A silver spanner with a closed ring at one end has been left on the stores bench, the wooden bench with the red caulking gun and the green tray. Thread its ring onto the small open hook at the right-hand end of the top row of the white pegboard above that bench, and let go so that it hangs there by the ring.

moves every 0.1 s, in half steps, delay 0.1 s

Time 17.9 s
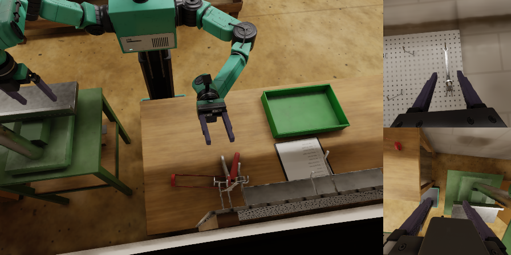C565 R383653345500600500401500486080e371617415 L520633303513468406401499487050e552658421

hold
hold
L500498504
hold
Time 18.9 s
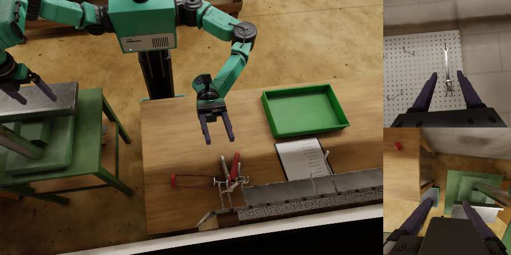C565 R383652346500600500401500486080e371617415 L520633304513468406401499487050e552658421

L500498502
done
